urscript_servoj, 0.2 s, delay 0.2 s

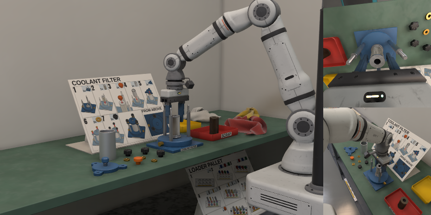R joints -22 16 107 1 57 22, 501 184 105, 0 1 -100, 0 100 1, 53. Torso joints 415. Camera -603 1277 401, 72 -67 -16, -68 -73 -1
servoj([-0.3911, 0.2817, 1.8675, 0.0126, 0.9926, 0.3879])
rq_move(132)
set_torso([0.415])

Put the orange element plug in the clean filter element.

servoj([-0.3884, 0.2526, 1.8263, 0.0121, 1.0627, 0.3861])
